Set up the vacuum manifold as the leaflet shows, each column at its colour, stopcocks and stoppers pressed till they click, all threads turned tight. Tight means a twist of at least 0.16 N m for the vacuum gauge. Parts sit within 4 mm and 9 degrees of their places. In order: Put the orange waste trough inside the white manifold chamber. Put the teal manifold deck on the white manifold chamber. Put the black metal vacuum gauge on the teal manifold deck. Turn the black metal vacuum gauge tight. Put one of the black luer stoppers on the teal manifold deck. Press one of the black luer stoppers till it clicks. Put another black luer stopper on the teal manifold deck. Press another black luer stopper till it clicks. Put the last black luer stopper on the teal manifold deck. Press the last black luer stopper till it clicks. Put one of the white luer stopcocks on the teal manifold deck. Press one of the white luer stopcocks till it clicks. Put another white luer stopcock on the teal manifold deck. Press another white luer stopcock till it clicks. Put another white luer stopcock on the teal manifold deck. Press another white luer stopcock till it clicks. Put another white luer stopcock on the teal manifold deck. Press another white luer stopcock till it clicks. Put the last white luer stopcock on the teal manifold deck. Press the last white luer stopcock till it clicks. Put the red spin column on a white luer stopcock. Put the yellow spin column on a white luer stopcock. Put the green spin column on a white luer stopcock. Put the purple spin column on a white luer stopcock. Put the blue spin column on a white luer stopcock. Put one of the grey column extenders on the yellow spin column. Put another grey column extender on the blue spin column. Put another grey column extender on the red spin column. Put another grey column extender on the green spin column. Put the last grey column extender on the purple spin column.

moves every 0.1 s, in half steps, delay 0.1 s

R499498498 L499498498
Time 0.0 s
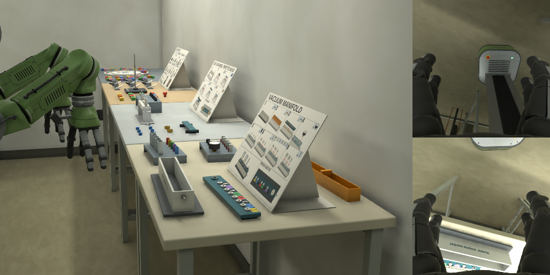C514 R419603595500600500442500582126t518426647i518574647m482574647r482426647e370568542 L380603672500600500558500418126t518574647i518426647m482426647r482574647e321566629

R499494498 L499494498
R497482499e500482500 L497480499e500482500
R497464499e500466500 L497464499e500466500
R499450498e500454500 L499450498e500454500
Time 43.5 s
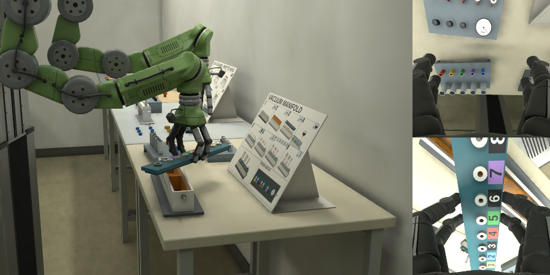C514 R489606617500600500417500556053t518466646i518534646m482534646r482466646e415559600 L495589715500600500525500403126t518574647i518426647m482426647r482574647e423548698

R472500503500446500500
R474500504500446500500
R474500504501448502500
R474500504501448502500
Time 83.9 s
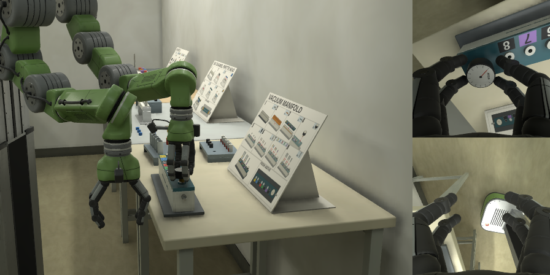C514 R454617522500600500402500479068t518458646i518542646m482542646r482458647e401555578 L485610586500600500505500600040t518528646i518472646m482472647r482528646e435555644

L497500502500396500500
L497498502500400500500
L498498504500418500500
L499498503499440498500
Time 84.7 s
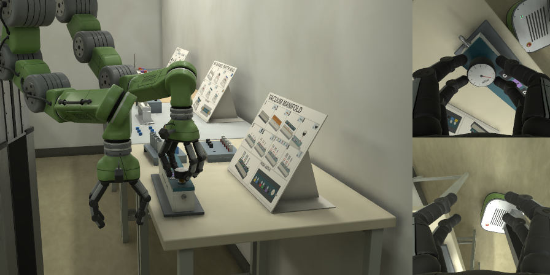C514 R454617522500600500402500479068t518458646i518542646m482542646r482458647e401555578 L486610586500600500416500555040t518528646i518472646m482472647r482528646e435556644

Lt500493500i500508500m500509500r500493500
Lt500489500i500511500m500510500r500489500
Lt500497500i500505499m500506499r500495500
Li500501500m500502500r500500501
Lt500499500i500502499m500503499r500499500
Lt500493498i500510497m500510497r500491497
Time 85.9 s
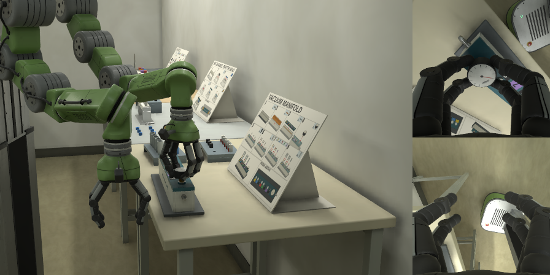C514 R454617523500600500402500479068t518458646i518542646m482542646r482458647e401555578 L486610586500600500418500558021t519519646i518482646m482483646r482518645e435556644

L497502502500576500500t499491497i500514495m500514495r500487496
L497502502500594500500t499489496i500516494m500515494r500485495
L498502504500600500500i500517494m500516494r500484494
L498502504500602500500
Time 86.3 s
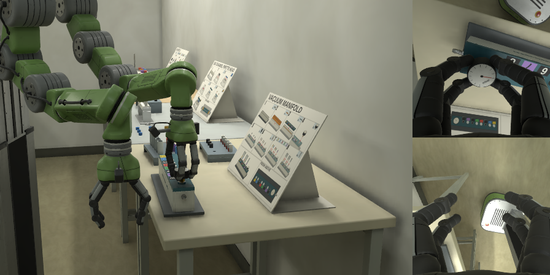C514 R454617522500600500402500479068t518458646i518542646m482542646r482458647e401555578 L486610586500600500463500593021t519519646i518482646m482483646r482518646e435555644

L498502504500602500500
L498502504500602500500
L498502504500602500500
L498502504500604500500
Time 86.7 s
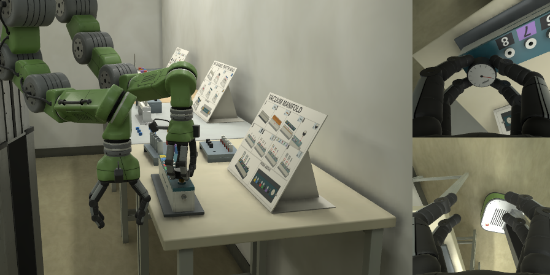C514 R454617522500600500402500479068t518458646i518542646m482542646r482458647e401555578 L486610586500600500537500593021t519519646i518482646m482483646r482518645e435555644

L498502504500604500500
L498502504500602500500
L498502504500602500500
L499502505500602500500
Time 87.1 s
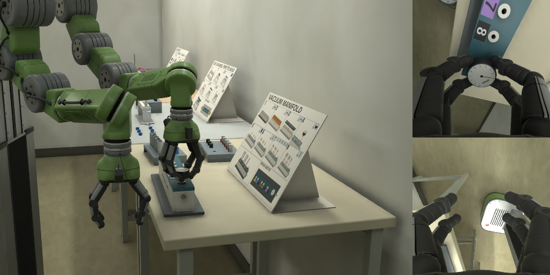C514 R454617522500600500402500479068t518458646i518542646m482542646r482458647e401555578 L485610586500600500591500542021t519519646i518482646m482483646r482518645e435554644

L500502504500602500500
L500502504500602500500
L498500504499602498500
L499500503499602498500t499489496r501486495
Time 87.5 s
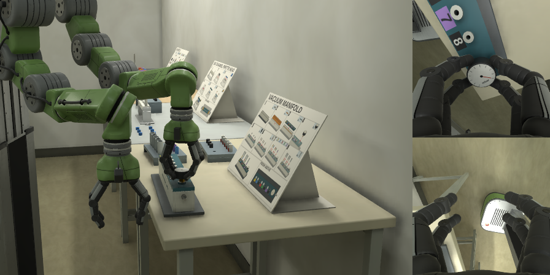C514 R454617522500600500402500479068t518458646i518542646m482542646r482458647e401555578 L485610586500600500595501469021t519519646i518482646m482483646r482518645e435553644

L499500503500602500500
L499500503500602500500
L499500503500602500500
L499500503500602500500
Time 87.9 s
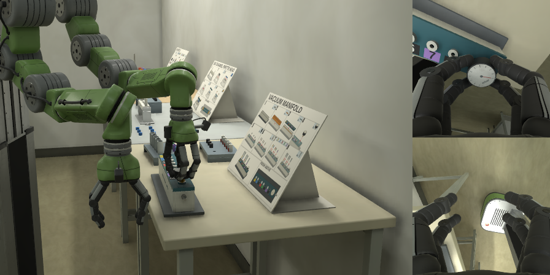C514 R454617522500600500402500479068t518458646i518542646m482542646r482458647e401555578 L485610586500600501548500412021t519519646i518482646m482483646r482518645e434552644

L499500503500602500500
L499500503498598501500
L499500503498580501500
L499500503499558498500
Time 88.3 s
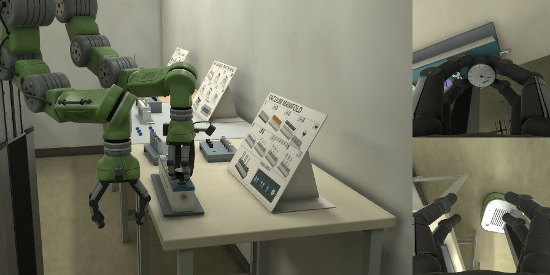C514 R454617522500600500402500479068t518458646i518542646m482542646r482458647e401555578 L485610586500600500477500403021t519519646i518482646m482483646r482518645e434550644

L498500501499532498500
L498500501500512500500
hold
hold
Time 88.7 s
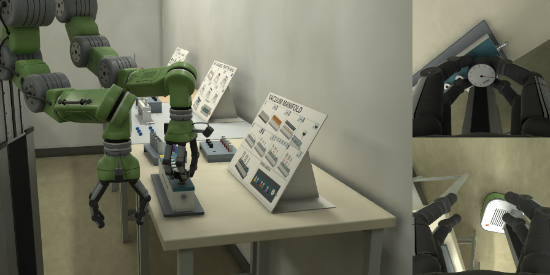C514 R454617523500600500402500479068t518458646i518542646m482542646r482458647e401555578 L485611586500600500459500409021t519518646i518482646m482484646r482518646e434550644

Lt499494498i500509497m500508497r500492498
Lt500501500i500501500m500501500r500499500
Li500499500m500499500r500501500
Lt500502500i500499500m500498500r500502500
Lt500502500i500498500m500498500r500502500
Lt500503500i500498500m500498500r500502500
Lt499510500i500490500m500489500r500509500
Lm500487500r500510500
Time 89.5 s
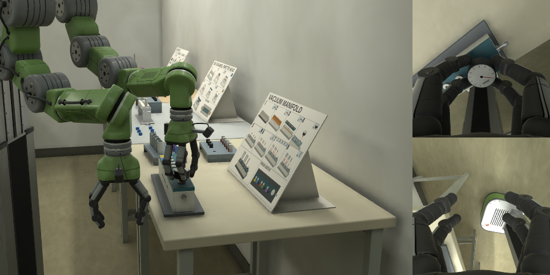C514 R454617522500600500402500479068t518458646i518542646m482542646r482458647e401555578 L485611586500600500458500409027t520522646i518479646m482480646r482521646e434550644

Lm500488500r500508500
Lt500502500m500495500
L499492503m500500501
L499482503t500500501
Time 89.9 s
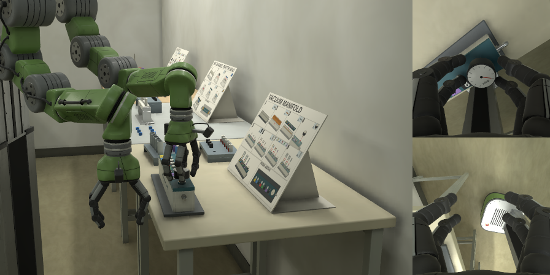C514 R454617522500600500402500479068t518458646i518542646m482542646r482458647e401555578 L485611586500600500458500409045t519531646i518470646m482468646r482530646e434550644

L498468504m500501500
L497454502
Re502498499 L499448514500496500500e502496503
L501452537500490500500e501506518
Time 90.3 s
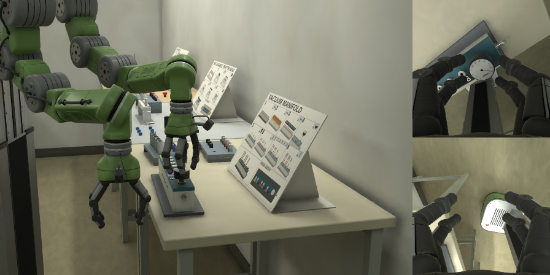C514 R454617522500600500402500479068t518458646i518542646m482542646r482458647e401555578 L486604586500600500458500409045t519531647i518469646m482469647r482531646e434548644

L504468565500480500500
L508486591501472502500
L509504609501468502500
L509510613501466502500
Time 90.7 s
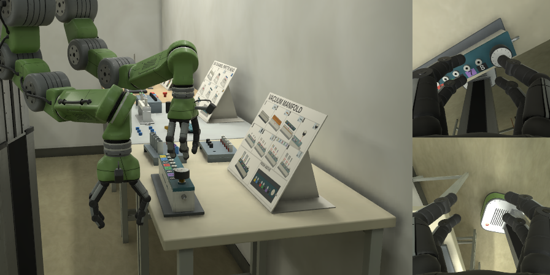C514 R454617522500600500402500479068t518458646i518542646m482542646r482458647e401554578 L487598598500600500471500404045t519531647i518469646m482469646r482531646e433551652

L509514613501466502500
L511514612503466501500
L511514612503466501500
L514514613503464501500
